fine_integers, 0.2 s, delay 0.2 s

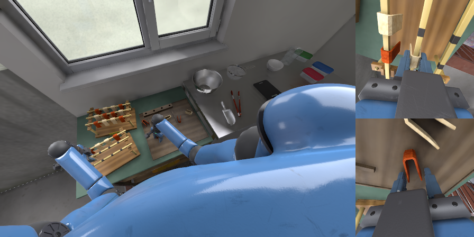R 445 -13 30, -10 17 -98, -85 -53 0, 43. L 439 400 136, 6 3 -100, -98 -20 -6, 23. Base. Camera 91 -26 878, 47 -19 -86, -38 -92 0
44523,-1319,2967,-26531,14724,2626,4258,43862,40028,13628,-23932,19482,-423,2291,0,0,0

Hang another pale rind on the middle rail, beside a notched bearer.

44557,-1289,2933,-26529,14723,2619,2773,43879,40035,13498,-23931,19485,-432,3491,-10,-18,0
